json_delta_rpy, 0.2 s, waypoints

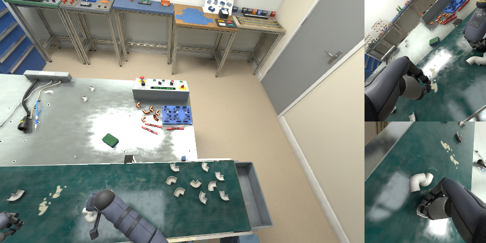R 562 52 151, 0 -22 -98, 9 97 -22, 0, tips 15 39 125, 16 56 126, 7 43 74, -10 40 66, -21 39 59. L 506 288 291, 6 -2 -100, -99 16 -7, 0, tips 14 -39 124, 19 -50 125, 6 -44 68, -10 -41 61, -22 -40 55. Base. Camera 492 -205 1011, 55 -13 -83, -4 -99 13

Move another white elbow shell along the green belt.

{"right": {"position": {"x": 0.0, "y": -0.9, "z": -1.3}, "rotation": {"roll": -0.1, "pitch": 0.1, "yaw": 0.0}, "thumb": {"thumb_x": 0.0, "thumb_y": 3.5, "thumb_z": 0.0}, "index": {"index_x": 0.3, "index_y": -3.7, "index_z": -0.1}, "middle": {"middle_x": 0.0, "middle_y": 0.0, "middle_z": -0.6}, "ring": {"ring_x": 0.0, "ring_y": -0.1, "ring_z": 0.0}, "little": {"little_x": 0.2, "little_y": 0.0, "little_z": 0.0}}, "left": {"position": {"x": 0.3, "y": -0.4, "z": -0.1}, "thumb": {"thumb_x": 0.1, "thumb_y": -3.0, "thumb_z": -1.1}, "index": {"index_x": -0.2, "index_y": -2.0, "index_z": 0.0}, "middle": {"middle_x": 0.0, "middle_y": 0.0, "middle_z": -0.6}, "ring": {"ring_x": -0.1, "ring_y": -0.8, "ring_z": 0.4}, "little": {"little_x": 0.4, "little_y": 0.0, "little_z": 0.0}}}
